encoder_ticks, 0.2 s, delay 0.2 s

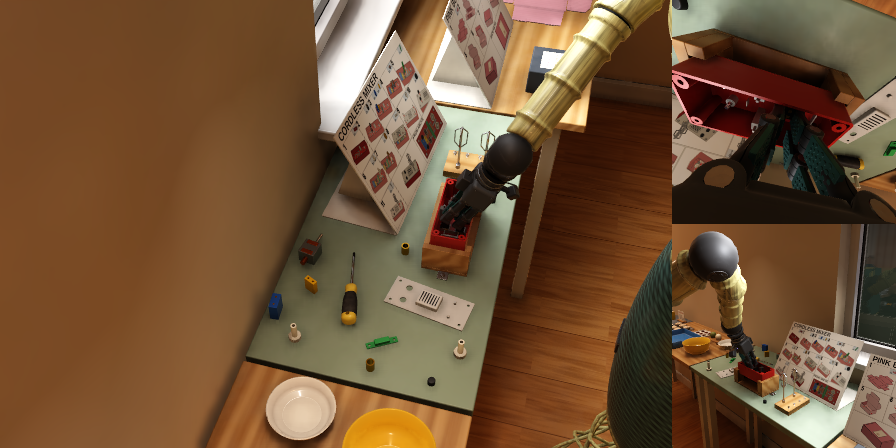R joints 143 53 21 138 -115 -45 -103, 584 -273 106, 41 5 -91, -14 99 -1, 11. Torso joints 624. Base. Camera 286 888 1393, 31 -60 -74, -91 -42 -4
3675,2648,2292,3623,743,1531,878,11,624,0,0,2048

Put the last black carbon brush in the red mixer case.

3675,2648,2287,3618,747,1536,870,6,624,0,0,2048
